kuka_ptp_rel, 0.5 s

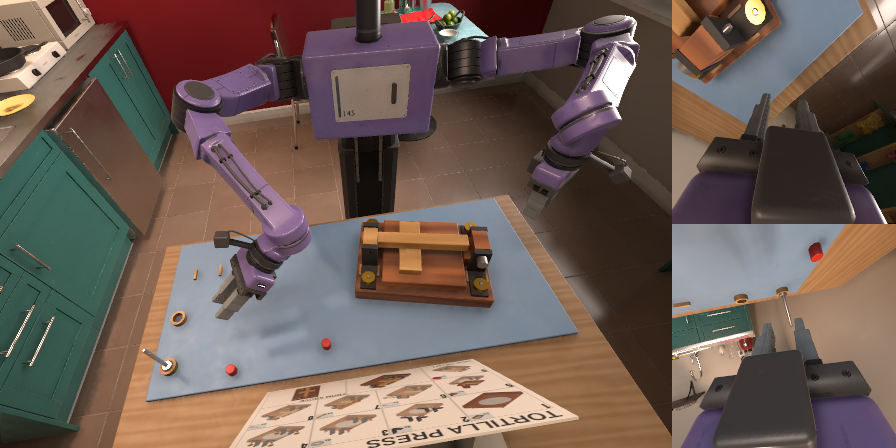R joints 109 31 54 84 25 105 90, 653 -323 132, 42 -70 -58, 89 44 11, 30. L joints 131 69 56 110 -41 -109 -68, 463 335 169, 0 0 -100, -65 76 0, 38. Torso joints 767. Base. Camera 950 -42 709, -65 -8 -76, -1 100 -9

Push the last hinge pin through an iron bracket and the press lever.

R: PTP_REL {A1 -10.18, A2 -0.16, A3 -8.77, A4 -10.59, A5 -16.18, A6 -13.26, A7 7.78}
L: PTP_REL {A1 0.05, A2 0.15, A3 -0.01, A4 0.08, A5 -0.03, A6 -0.04, A7 -0.01}
